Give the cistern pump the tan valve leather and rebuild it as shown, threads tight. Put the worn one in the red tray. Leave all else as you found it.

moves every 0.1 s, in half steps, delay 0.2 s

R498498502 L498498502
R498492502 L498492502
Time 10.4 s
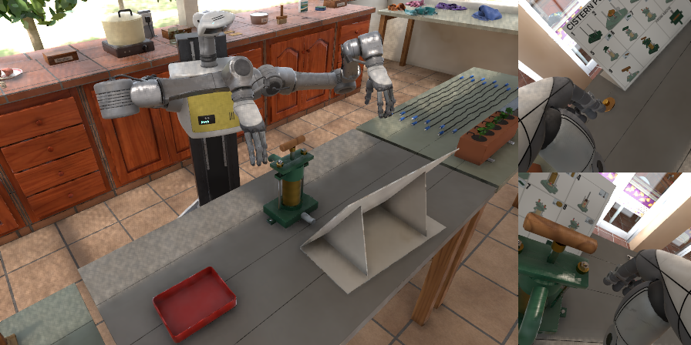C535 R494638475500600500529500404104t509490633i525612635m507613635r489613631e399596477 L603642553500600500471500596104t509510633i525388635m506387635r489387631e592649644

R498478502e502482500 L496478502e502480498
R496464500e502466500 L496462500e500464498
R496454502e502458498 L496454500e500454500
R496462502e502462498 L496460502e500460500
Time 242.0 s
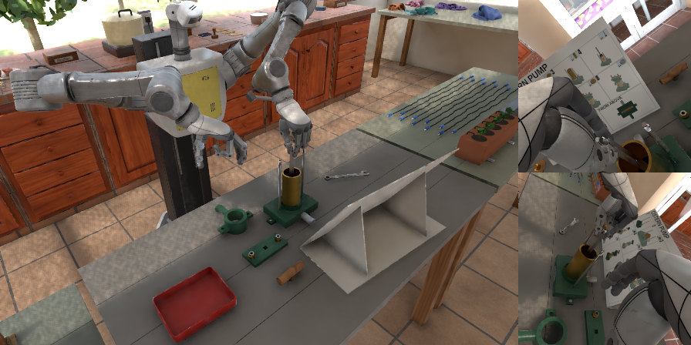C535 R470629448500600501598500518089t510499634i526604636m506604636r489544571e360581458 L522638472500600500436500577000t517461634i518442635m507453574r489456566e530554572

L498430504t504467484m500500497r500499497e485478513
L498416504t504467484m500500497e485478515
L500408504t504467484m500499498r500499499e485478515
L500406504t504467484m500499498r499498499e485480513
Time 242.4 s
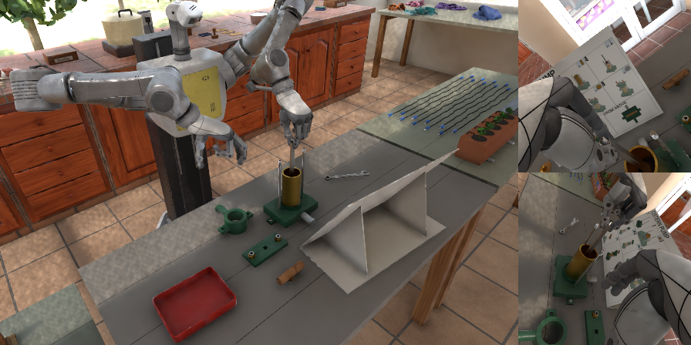C535 R470629448500600501598500518089t510499634i526604636m506604636r489544571e360581458 L522629472500600500436500577000t517461634i518441635m507453570r489455562e527550575

L500402502t504467484e483480509
L500398502500498500500t504467484e481482508
L500390502t504467484e478482506
L508404519t504467484e489484517
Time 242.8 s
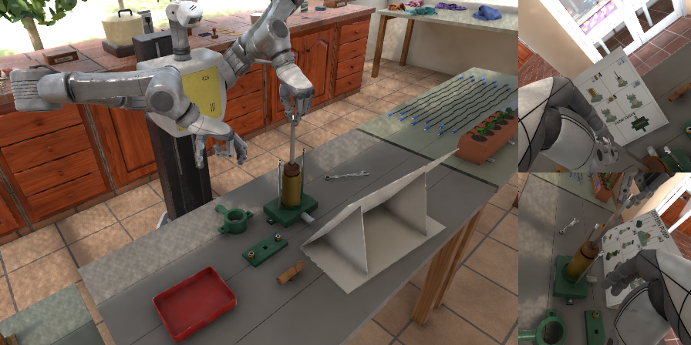C535 R470629448500600501598500518089t510499634i526604636m506604636r489544571e360581458 L522610472500600500436500577000t517461634i518441635m507452568r489453560e524545579

L524438554t504467484e510486545
L540476583500498500500t504467484e529492570
L547504593500496500500t504467484e536498577
L540532581t504467484
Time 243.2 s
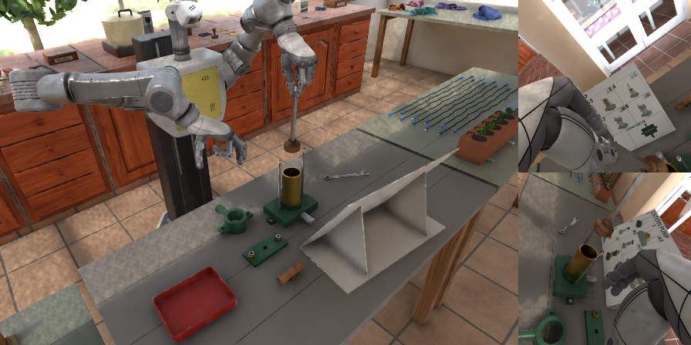C535 R470629448500600501598500518089t510499634i526604636m506604636r489544571e360581458 L523593476500600500435500576000t517461634i518441635m507452568r488453560e523541586

L526570556502498498500t504467484
L517594537502498500500t504467484
L512606529502498500500t504467484e533524506
L514604531t504467484e532526504
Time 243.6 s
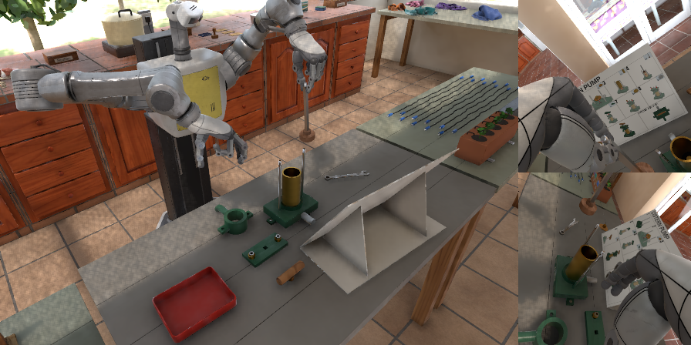C535 R471629448500600501598500518089t510499634i526604636m506604636r489544571e360581458 L532599491501600499434501575000t517461634i518441635m507452568r488453560e530542600

L513602535t504467484e534530501
L515602535t504467484e536536499
L515604533500498502500t504467484e538542495
L512602529t505467484e539546491
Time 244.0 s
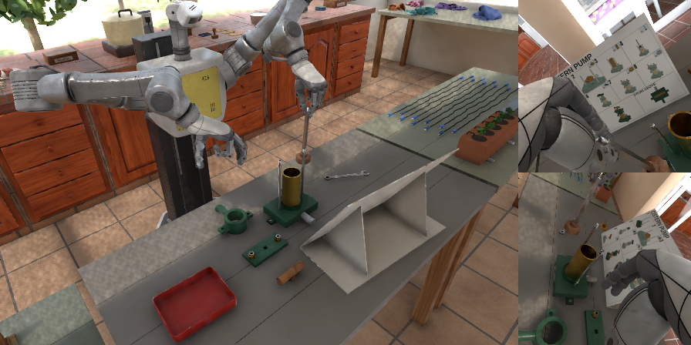C535 R470629448500600501598500518089t510499634i526604636m506604636r489544571e360581458 L535621497501600500433501574000t517461634i518441635m507452568r488453560e537547602

L512596527t505467484e539548489
L508580521t505467484e533542487
L503556514t505467484e521532484
L500530506t505467484
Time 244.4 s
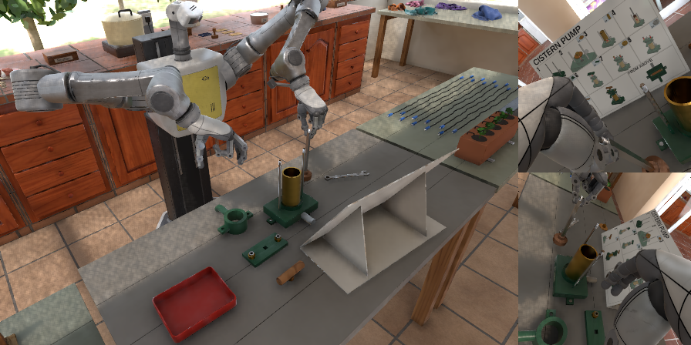C535 R471629448500600501598500518089t510499634i526604636m506604636r489544571e360581458 L538642503501600501432500574000t517461634i518441635m507452568r488453560e545556601

L500510502t505467484
Lt505467484
Lt505467484
Lt505467484
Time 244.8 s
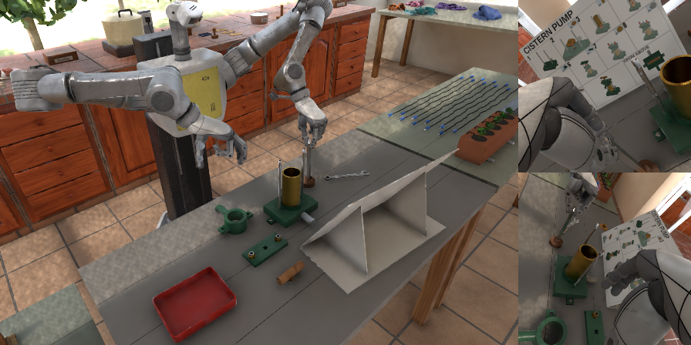C535 R470629448500600501598500518089t510499634i526604636m506604636r489544571e360581458 L538651504501600501432500574000t517461634i518441635m507452568r488453560e548560599

Lt505467484
Lt505467484
L500496504t505467484
Lt505467484
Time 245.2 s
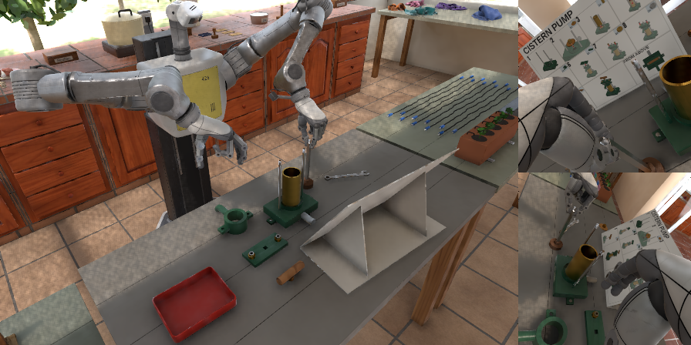C535 R470629448500600501598500518089t510499634i526604636m506604636r489544571e360581458 L538651504501600500432500574000t517461634i518441635m507452568r488453560e548560599

Lt505467484
L500498504t505467484
Lt505467484
R500498504t500501500m500499500 Lt504473489i505527487
